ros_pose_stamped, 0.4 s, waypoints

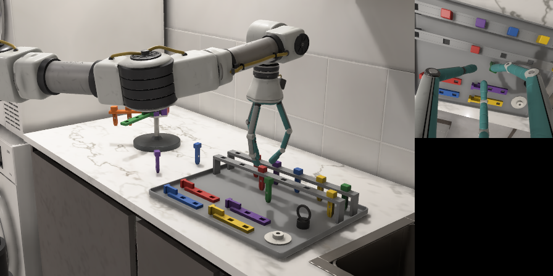R 553 -499 110, 0 1 -100, -20 -98 -1, 32, tips 0 -22 200, 20 11 200, -19 11 199. Base. Camera -357 -1445 588, 59 75 -31, 79 -62 0
pose: {position: {x: 0.5528, y: -0.4987, z: 0.1104}, orientation: {x: -0.995, y: 0.101, z: 0.000, w: 0.007}}
gripper: {position: 0.0321}
thumb: {thumb_x: 0.0000, thumb_y: -0.0224, thumb_z: 0.1996}
index: {index_x: 0.0195, index_y: 0.0113, index_z: 0.1995}
middle: {middle_x: -0.0194, middle_y: 0.0112, middle_z: 0.1994}
base: {forward: 0.0000, left: 0.0000, turn_left: 0.000}

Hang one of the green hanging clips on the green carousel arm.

pose: {position: {x: 0.5548, y: -0.5213, z: 0.0857}, orientation: {x: -0.998, y: 0.064, z: 0.002, w: 0.003}}
gripper: {position: 0.0311}
thumb: {thumb_x: 0.0000, thumb_y: -0.0225, thumb_z: 0.1995}
index: {index_x: 0.0190, index_y: 0.0116, index_z: 0.1994}
middle: {middle_x: -0.0194, middle_y: 0.0113, middle_z: 0.1993}
base: {forward: 0.0000, left: 0.0004, turn_left: 0.000}
